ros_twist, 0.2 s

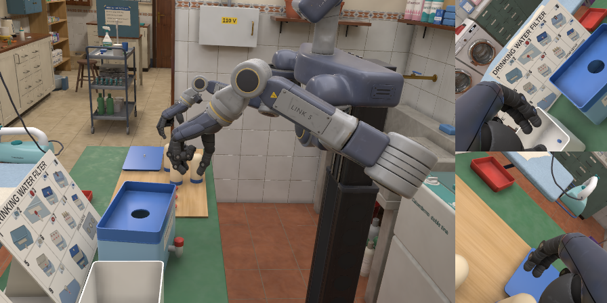R 458 -453 182, 0 1 -100, 98 19 0, 44, tips 15 17 125, 23 76 125, 7 77 126, -10 40 66, -21 39 59. L 388 328 387, 1 0 -100, -94 34 -1, 20, tips 15 -29 124, 24 -65 125, 7 -64 125, -10 -40 66, -21 -39 59. Base. Camera 405 1115 740, -11 -92 -37, -99 9 6

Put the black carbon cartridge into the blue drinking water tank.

right_twist: {linear: {x: -0.065, y: -0.239, z: -0.026}, angular: {x: -0.05, y: -0.01, z: 0.14}}
right_gripper: {position: 0.044}
right_thumb: {thumb_x: 0.000, thumb_y: 0.000, thumb_z: 0.000}
right_index: {index_x: 0.000, index_y: 0.000, index_z: 0.000}
right_middle: {middle_x: 0.000, middle_y: 0.000, middle_z: 0.000}
right_ring: {ring_x: 0.000, ring_y: 0.000, ring_z: 0.000}
right_little: {little_x: 0.000, little_y: 0.000, little_z: 0.000}
left_twist: {linear: {x: 0.000, y: 0.000, z: 0.000}, angular: {x: 0.00, y: 0.00, z: 0.00}}
left_gripper: {position: 0.021}
left_thumb: {thumb_x: 0.000, thumb_y: 0.000, thumb_z: 0.000}
left_index: {index_x: 0.000, index_y: 0.000, index_z: 0.000}
left_middle: {middle_x: 0.000, middle_y: 0.000, middle_z: 0.000}
left_ring: {ring_x: 0.000, ring_y: 0.000, ring_z: 0.000}
left_little: {little_x: 0.000, little_y: 0.000, little_z: 0.000}
cmd_vel: {linear: {x: 0.000, y: 0.000}, angular: {z: 0.00}}
